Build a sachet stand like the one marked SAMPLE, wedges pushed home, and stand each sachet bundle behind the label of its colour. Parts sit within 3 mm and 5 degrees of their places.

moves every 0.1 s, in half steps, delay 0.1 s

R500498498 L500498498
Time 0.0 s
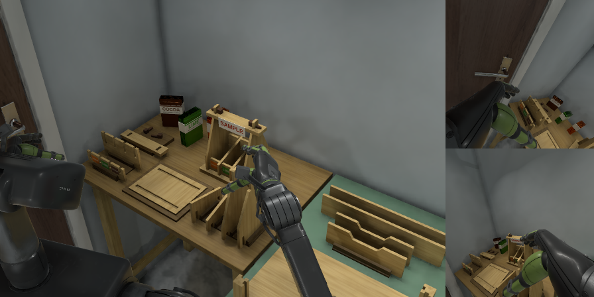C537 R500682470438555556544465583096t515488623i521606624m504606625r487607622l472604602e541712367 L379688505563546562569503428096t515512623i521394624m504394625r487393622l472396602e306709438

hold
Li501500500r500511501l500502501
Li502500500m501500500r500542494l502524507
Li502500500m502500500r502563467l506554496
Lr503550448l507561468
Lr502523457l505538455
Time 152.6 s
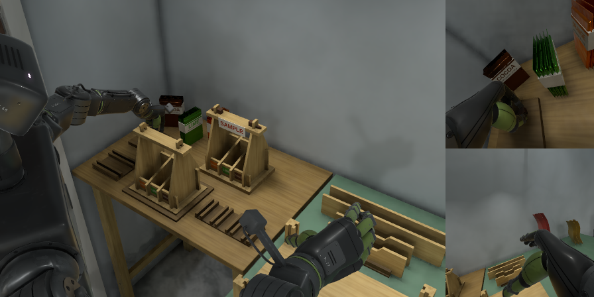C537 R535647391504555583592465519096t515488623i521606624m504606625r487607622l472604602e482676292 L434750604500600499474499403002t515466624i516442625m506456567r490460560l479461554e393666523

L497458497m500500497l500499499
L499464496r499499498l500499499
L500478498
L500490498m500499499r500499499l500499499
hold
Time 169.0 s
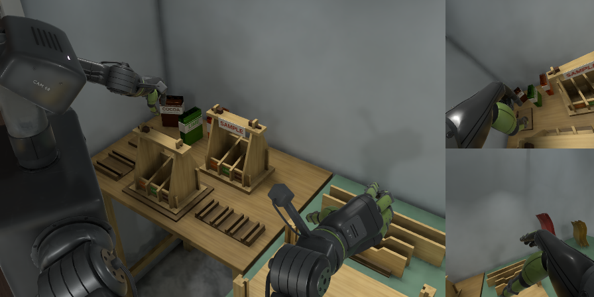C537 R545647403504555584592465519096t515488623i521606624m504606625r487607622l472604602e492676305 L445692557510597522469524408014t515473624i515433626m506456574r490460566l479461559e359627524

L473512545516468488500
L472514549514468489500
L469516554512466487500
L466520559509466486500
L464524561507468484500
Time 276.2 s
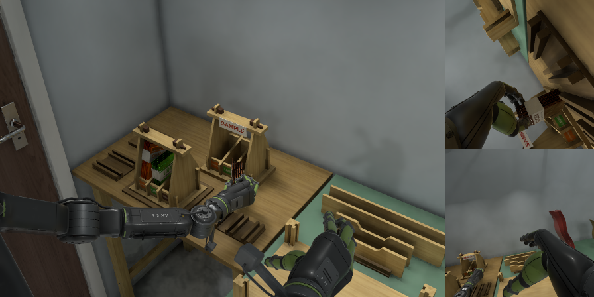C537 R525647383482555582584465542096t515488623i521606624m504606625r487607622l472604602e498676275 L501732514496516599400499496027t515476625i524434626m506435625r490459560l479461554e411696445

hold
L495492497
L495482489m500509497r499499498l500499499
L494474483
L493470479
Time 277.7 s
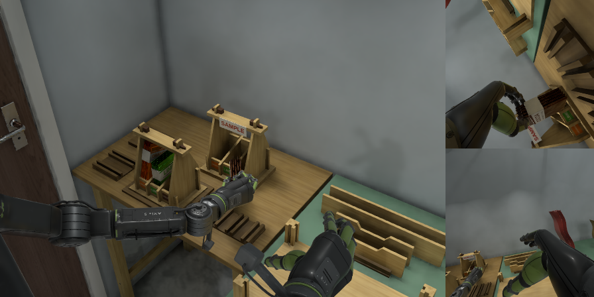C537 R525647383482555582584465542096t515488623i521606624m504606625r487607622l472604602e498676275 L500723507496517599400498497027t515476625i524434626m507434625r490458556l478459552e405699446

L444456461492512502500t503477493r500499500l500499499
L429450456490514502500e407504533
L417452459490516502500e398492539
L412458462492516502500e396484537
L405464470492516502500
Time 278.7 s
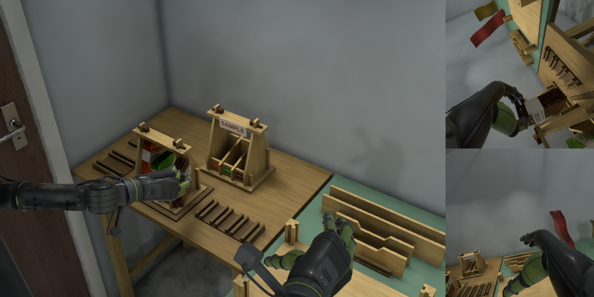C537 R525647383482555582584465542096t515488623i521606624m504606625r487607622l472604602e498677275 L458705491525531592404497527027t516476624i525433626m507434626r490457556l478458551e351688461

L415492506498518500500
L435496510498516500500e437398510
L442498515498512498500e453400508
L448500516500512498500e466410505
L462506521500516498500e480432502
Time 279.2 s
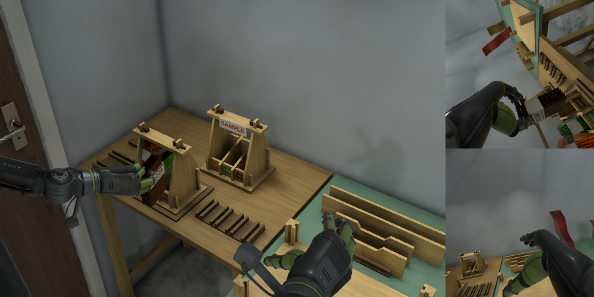C537 R524647383482555582584465542096t515488623i521606624m504606625r487607622l472604602e499677275 L438704493539533586409499541027t516476624i525433626m507434626r490457556l478458551e328661464

L473510526500518498500e487464497
L477510528500518498500e472512475
L476512530500516498500e458584440
L484514538502514500500e473646416
L501518543502514500500e514660423
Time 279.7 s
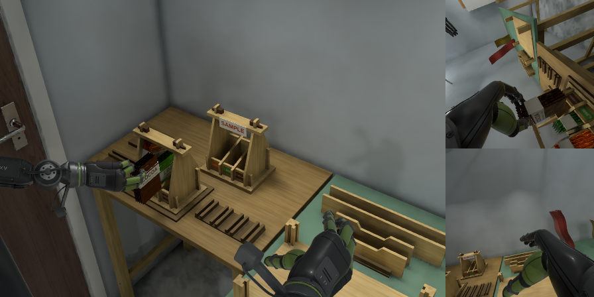C537 R525647384482555582584465542096t515488623i521606624m504606625r487607622l472604602e499677275 L432707500552533579417500555027t516476624i525433626m507434626r490457556l478458551e321660458

L513516530502512500500
L512504510
L504500499500502500500
hold
hold
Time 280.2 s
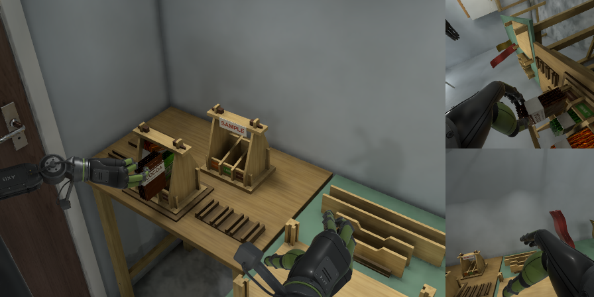C537 R525647384482555582584465542096t515488623i521606624m504606625r487607622l472604602e499677275 L434710506558532575421500561027t516476624i525433626m507434626r490457556l478458551e324683448

hold
hold
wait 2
L502496498
Lt504478494i497513496
hold
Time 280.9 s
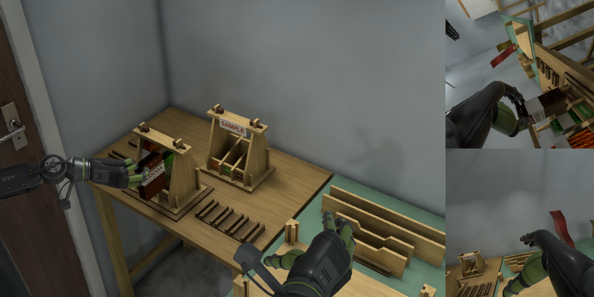C537 R524647383482555582584465542096t515488623i521606624m504606625r487607622l472604602e499677275 L434710506558532575421500561027t516476624i524433626m507434626r490457556l478458551e324682448

hold
L511502504
L523506509498502498500
L526510515t501478493
L524514515
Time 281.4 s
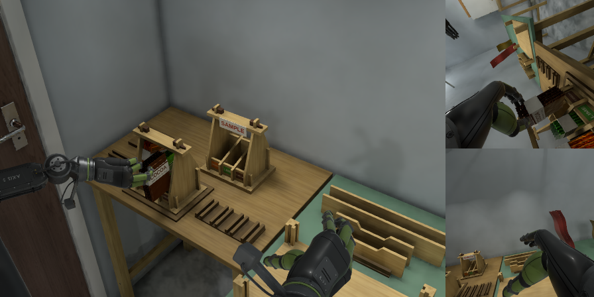C537 R524647383482555582584465542096t515488623i521606624m504606625r487607622l472604602e499677275 L437711507558532575421501561027t517476624i523433626m507435626r490457556l478458551e327684449

L520512518
L519508522
L520504524
L520500524502500498500
L520498526
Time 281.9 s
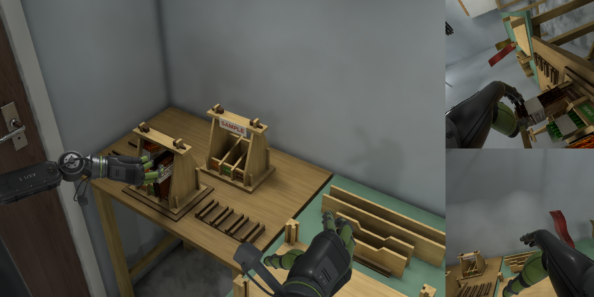C537 R524647383482555582584465542096t515488623i521606624m504606625r487607622l472604602e499677275 L443714514558532575421501561027t516476624i523433626m507435626r490457556l478458551e335688452

L520498526502500498500
L520498524503500497500
L517498523
L511496514t501478494i499513496
L503496505
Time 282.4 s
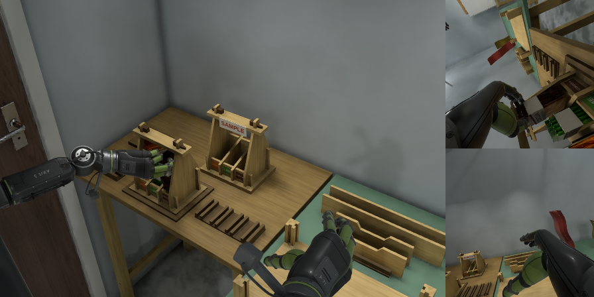C537 R524647383482555582584465542096t515488623i521606624m504606625r487607622l472604602e499677275 L449715521559530575421501562027t516476624i523433625m507435626r490457556l478458551e344692454

hold
hold
hold
hold
L499502496506500499500
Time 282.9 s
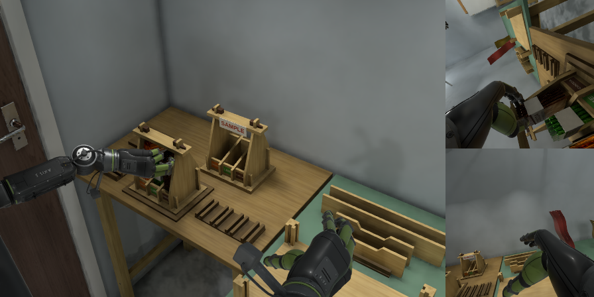C537 R524647383482555582584465542096t515488623i521606624m504606625r487607622l472604602e499677275 L449715521559530575421502562027t515476624i524434625m507435626r490457556l478458551e345692455

L497508495509500496500
L494514493509500496500
L494518493
L494520493
L494522491
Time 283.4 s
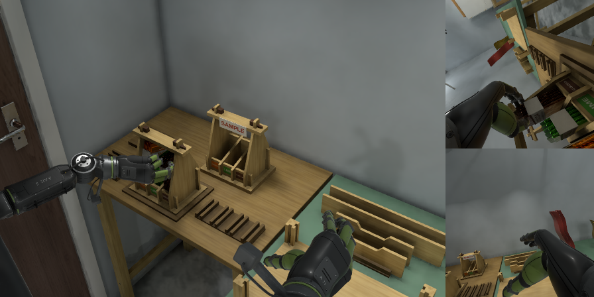C537 R524647383482555582584465542096t515488623i521606624m504606625r487607622l472604602e499677275 L448718520560524576421500562027t515476624i524434625m507435626r490457556l478458551e346697451

L494520491505500495500
L496518493508500492500
L497512495
hold
L498498498502500500500
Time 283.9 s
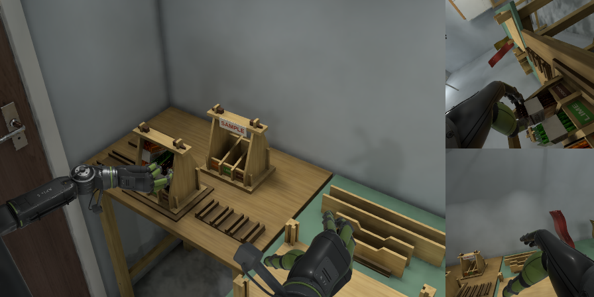C537 R525647383482555582584465542096t515488623i521606624m504606625r487607622l472604602e499677275 L447723519560519577421500561027t515476624i524434625m507435626r490457556l478458551e349703445

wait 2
Lt503478494
hold
L497502497502500500500
L497506497503500497500
L497506497
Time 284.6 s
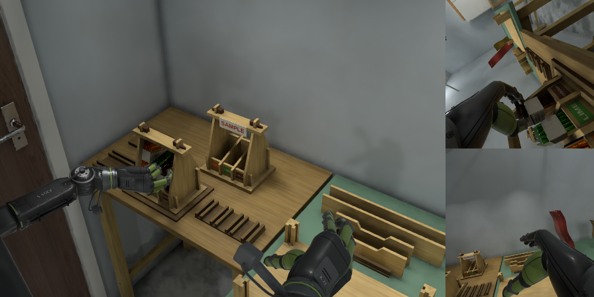C537 R524647383482555582584465542096t515488623i521606624m504606625r487607622l472604602e499677275 L447724519560518578421500562027t515476624i524434625m507435626r490457556l478458551e349703444

hold
L498498498
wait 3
Lt502483496i498509497m499507497
Lt501494499i499503499m500502499
Lt500501500i500499500m500499500
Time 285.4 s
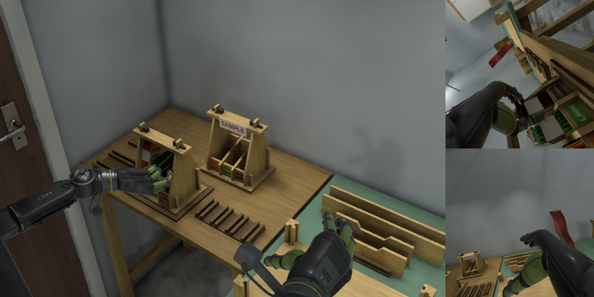C537 R525647383482555582584465542096t515488623i521606624m504606625r487607622l472604602e499677275 L447724519561517578421500561027t516477624i524434625m506435625r490457556l478458551e350704443

Lt500503500i501497500m500497500
Lt500505500i500495500m500495500
Li500494500m500492500r500501502l501502503
Lt500501500i500496500m500495500r500502506l500501503
Lt499499500r500501504l501502506
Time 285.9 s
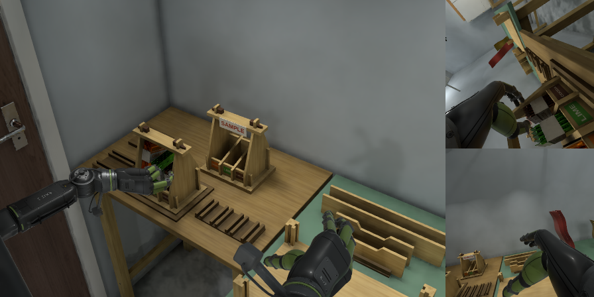C537 R524647383482555582584465542096t515488623i521606624m504606625r487607622l472604602e499677275 L447724519561517578421500561040t516482624i524427625m506427626r490458557l478459552e350704443

Lt499498500l500501504
Lr500500502
Lt500499500l500500502
Lr500500502
L497498497r500500502l501500502
L488494484r500500502
L477492468r500500502
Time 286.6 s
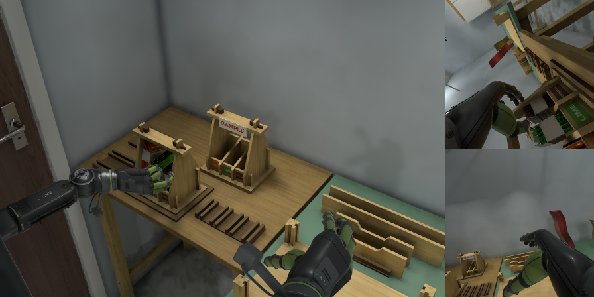C537 R525647383482555582584465542096t515488623i521606624m504606625r487607622l472604602e499677275 L447724519561517578421500561038t515480624i524426625m506426626r490459563l478460558e349704443

L466486456
L458480448r500501501
L457472446r500501501
L457468446e443484464
L463470453e453486465
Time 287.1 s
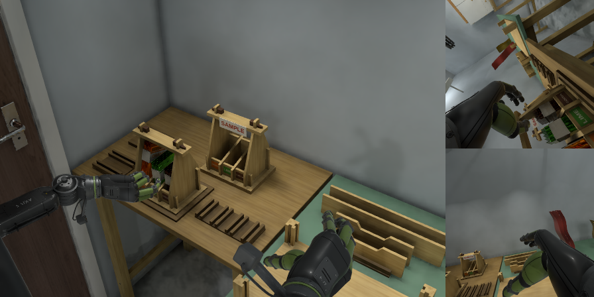C537 R524647383482555582584465542096t515488623i521606624m504606625r487607622l472604602e499677275 L438720507560517578421500561038t515480624i524426625m506426626r490460566l479460559e336701436

L471476463e463486473
L485484479e479490486
L494494491e493498495
Le500500498
hold
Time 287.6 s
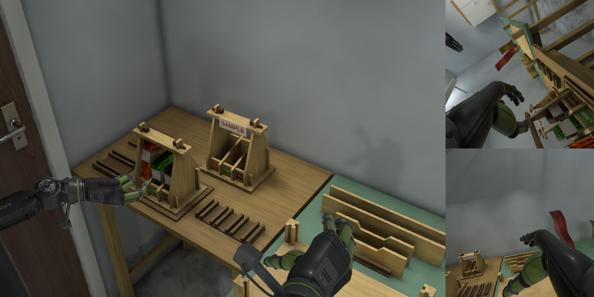C537 R524647383482555582584465542096t515488623i521606624m504606625r487607622l472604602e499677275 L432715499560517578421500561038t515480624i524426625m506426626r490460566l479460559e327698430

hold
hold
hold
L500496500500500498500
L504490501499500496500e501500504
L511482502498498492500e502498510
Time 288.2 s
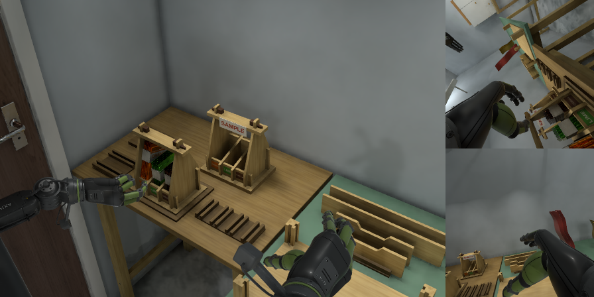C537 R524647383482555582584465542096t515488623i521606624m504606625r487607622l472604602e498676275 L432715499561517578421500561038t515480624i524426625m506426626r490460566l479460559e327699430

L515474503497498488500e505498511
L519468504495498485500e507498515
L524462505494496481500e510498518
L526458507491494479500e511498520
L527456510489494480500e513498524
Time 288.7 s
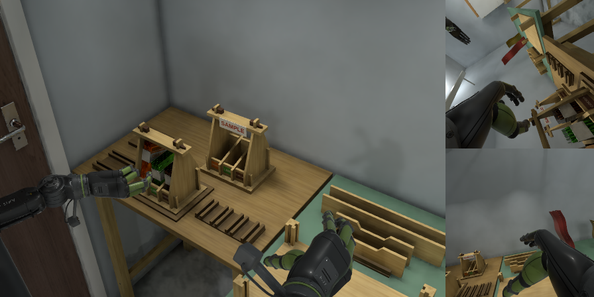C537 R524647383482555582584465542096t515488623i521606624m504606625r487607622l472604602e499677275 L436708500560512579420512559038t515480624i524426625m506426626r490460566l479460559e329698433

L527456512487494480500e516496525
L527460512484492481500e516494525
L525464513480492484500e514492528
L525470511477492487500e515492530
L526478508475492489500e515490531
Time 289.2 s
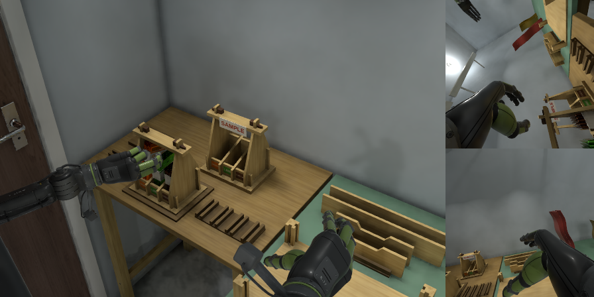C537 R525647383482555582584465542096t515488623i521606624m504606625r487607622l472604602e498676275 L444698504557514581421534550038t515480624i524426625m506426626r490460566l479460559e333696441

L526486507472494494500
L528494504469494499500
L533500501466494501500e526494527
L541506493460494505500e538502524
L549512479455496510500e545502527
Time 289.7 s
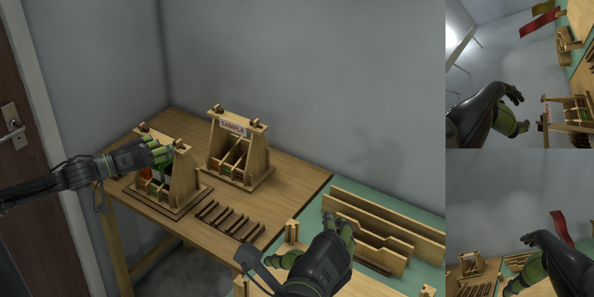C537 R524647383482555582584465542096t515488623i521606624m504606625r487607622l472604602e499677275 L452696506552533578419549533038t515480624i524426625m506426626r490460566l479460559e338693449

L550514466456502514500e545498529
L546514451459510519500e545496527
L542512440464516520500e542494525
L534508433468520521500e538492524
L528504430472522521500e536490523
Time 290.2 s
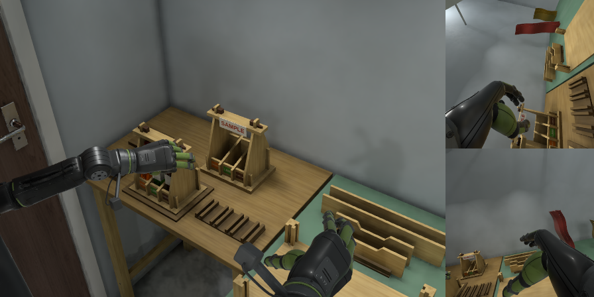C537 R525647383482555582584465542096t515488623i521606624m504606625r487607622l472604602e498676275 L465701495547567557413546518038t515480624i524426625m506426626r490460566l479460559e350693456

L522500432476522520500e533490521
L517498439482520518500e533492517
L512496450487516515500e531498512
L509494465492508510500
L505494478495504507500
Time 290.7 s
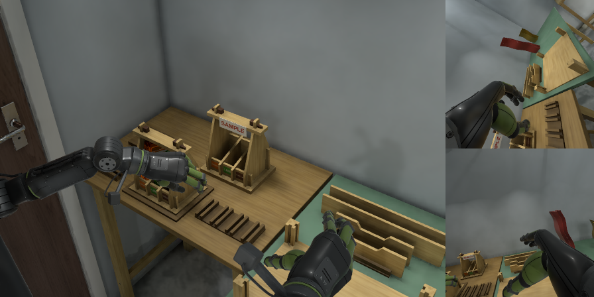C537 R525647383482555582584465542096t515488623i521606624m504606625r487607622l472604602e499677275 L471703477542585533410534526038t515480624i524426625m506426626r490460566l479460559e359692461

L502496489
L499498496
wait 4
L498498500
hold
hold
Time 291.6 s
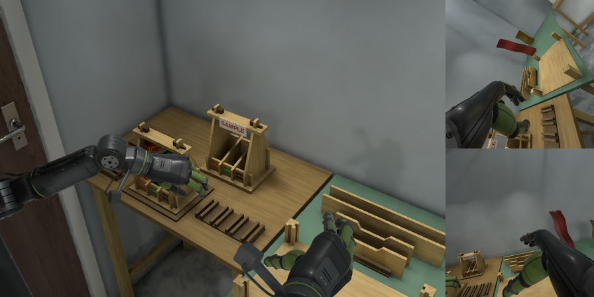C537 R525647383482555582584465542096t515488623i521606624m504606625r487607622l472604602e499677275 L472702474540586531409532527038t515480624i524426625m506426626r490460566l479460559e361692461

L498498500 B501501500
B507507500
B517517500
B527527500
B534535500
B539540500
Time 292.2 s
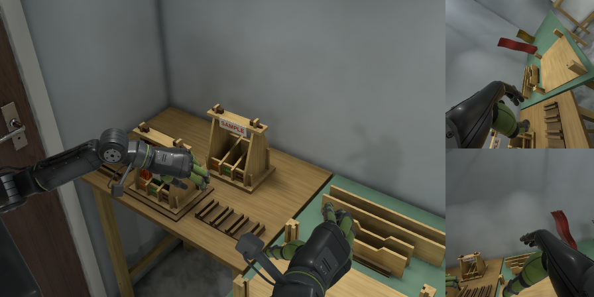C537 R525646390482554582584465542096t515488623i521606624m504606625r487607622l472604602e500677284 L473701482540586531409532528038t515480624i524426625m506426626r490460566l479460559e362692471

L499502504498500500500 B540541500
B536537500
B529530500
B519519500
B509508500
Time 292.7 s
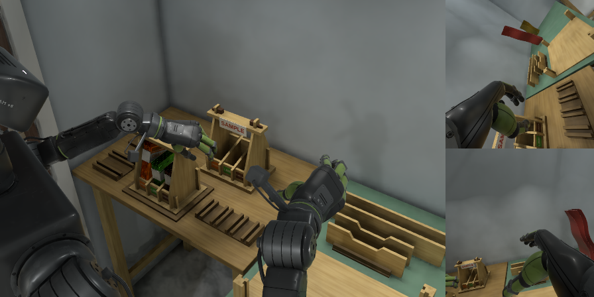C537 R529647422482555581584465542096t515488623i521606624m504606625r487607622l472604602e503677312 L477703513540587530409532527038t515480624i524426625m506426626r490460566l479460559e366692498

hold
hold
hold
hold
hold
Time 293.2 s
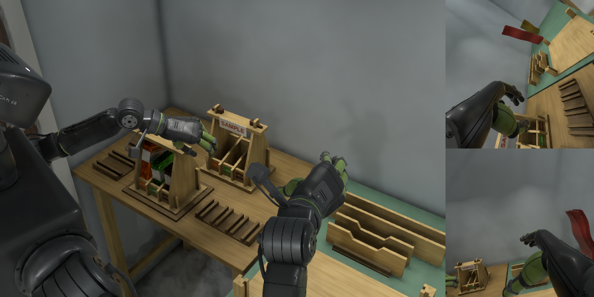C537 R529646422482555582584465542096t515488623i521606624m504606625r487607622l472604602e503676314 L477702513540587531409532527038t515480624i524426625m506426626r490460566l479460559e366692501

hold
hold
hold
hold
L498480498
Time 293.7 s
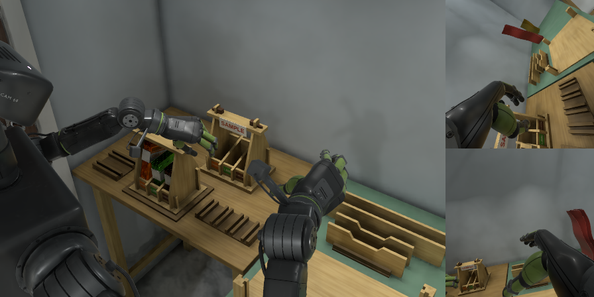C537 R530647423482555582584465542096t515488623i521606624m504606625r487607622l472604602e504677315 L477702515540587530409532527038t515480624i524426625m506426626r490460566l479460559e366692501

L498462500
L498452500
L498456498
L498470498
L498486498
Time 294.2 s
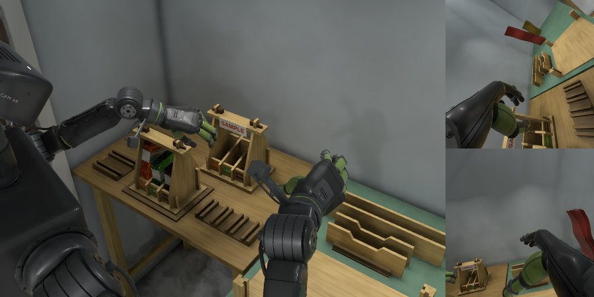C537 R530647423482555582584465542096t515488623i521606624m504606625r487607622l472604602e504677315 L477694514540587530409532527038t515480624i524426625m506426626r490460566l479460559e368689504

hold
L498498500
hold
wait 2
Lt500503501i499496501m500504498
Lt500513502i497485502m499517487
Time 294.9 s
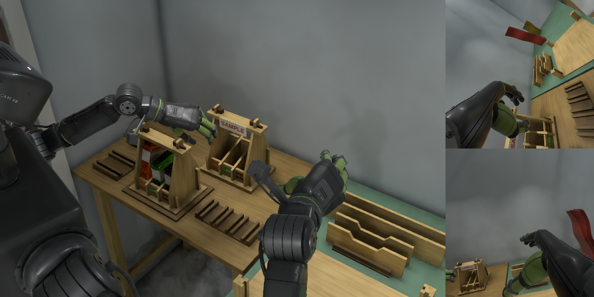C537 R530647423482555582584465542096t515488623i521606624m504606625r487607622l472604602e504677315 L477692514540587530409532527038t515480624i524426625m506427625r490460566l479460559e369688505

Lt500524500i494477500m499529467
Lt500527498i493476498m500523458
Lt500520497i494483497m501511465
Lm501503485
Lm500501494
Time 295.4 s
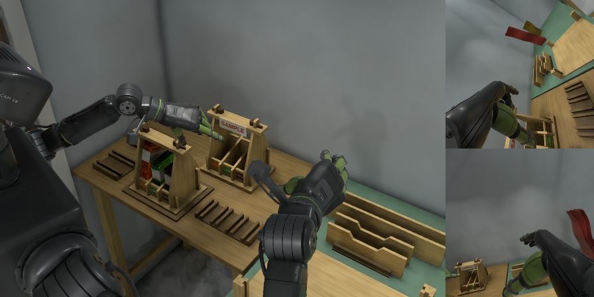C537 R530647423482555582584465542096t515488623i521606624m504606625r487607622l472604602e504677315 L477693515540587530409532527069t515511624i516396624m506456578r490460566l479460559e369688505

Lm500500497
hold
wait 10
Lt501490502i500516502
Lt501489502i500517502
L498496498t500486501i500514501
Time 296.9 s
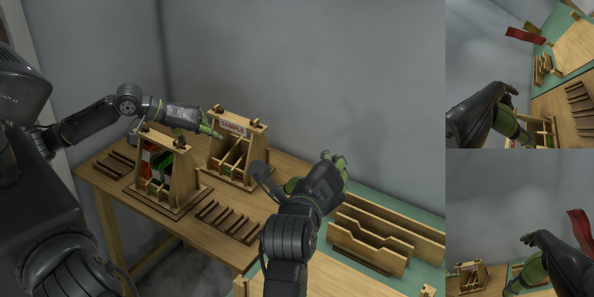C537 R530647423482555582584465542096t515488623i521606624m504606625r487607622l472604602e504677315 L477693514540587530409532527061t515507624i515404626m506457574r490460566l479460559e369688505

Lt500490500i500510500
Lt500491499i500510499
Lt500490500i500510500
Lt500489500
Lt500489500i500505500
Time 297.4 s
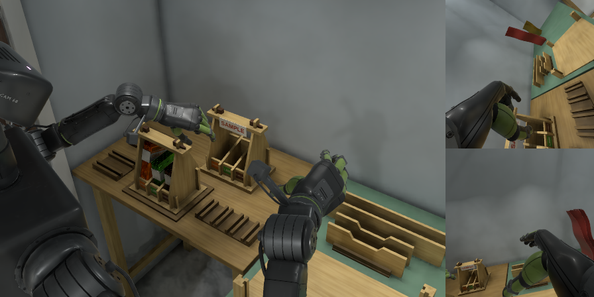C537 R530647423482555582584465542096t515488623i521606624m504606625r487607622l472604602e504677315 L477692514540587530409532527036t515490625i515422625m506457574r490460566l479460559e369688505

Lt500501500i500502500
Lt500495499i501510498m500500499r500500499l500500499
Lt500497500i500502500m500499500r500500501l500500501
hold
Lt500496500i500502500r500500501l501500500
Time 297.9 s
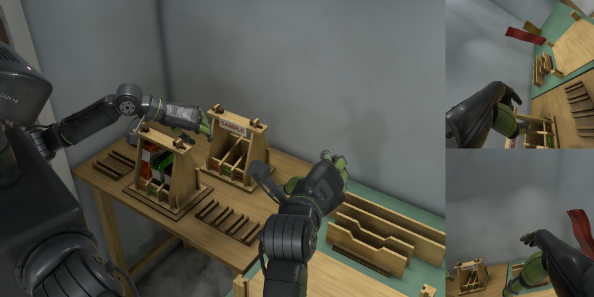C537 R530647423482555582584465542096t515488623i521606624m504606625r487607622l472604602e504677315 L477692514540587530409532527024t516481624i516429625m506456574r490460566l479461559e369688505

Lt500489498i501511498m500500497r500500497l500500498
Lt499499500i499499500m500501500r500500499l500501500
hold
Lm500500502
Lr500500501
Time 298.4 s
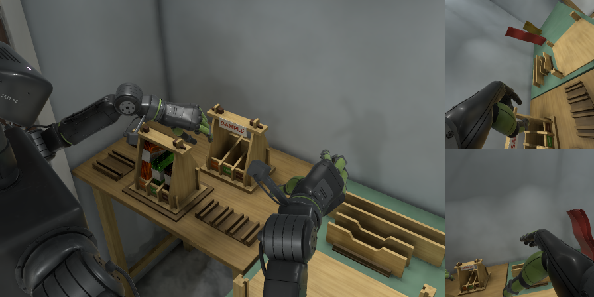C537 R530647423482555582584465542096t515488623i521606624m504606625r487607622l472604602e504677315 L477692514540587530409532527021t515478624i515428625m506457574r490460565l478461559e369688505

hold
Le497490507
Le486468521
L498498500e478448531
Le478442531
L498496502e481444527
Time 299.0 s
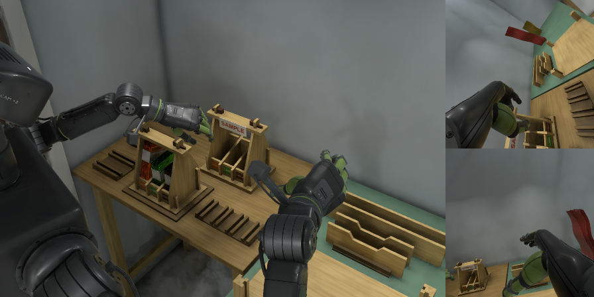C537 R530647423482555582584465542096t515488623i521606624m504606625r487607622l472604602e504677315 L477692514539587530409532527023t515479625i515427625m506456574r490460566l478462560e366682509

Le485444524
L498498500e488446521
Le490450519
L496498501500498500500e493454516
Le495456513
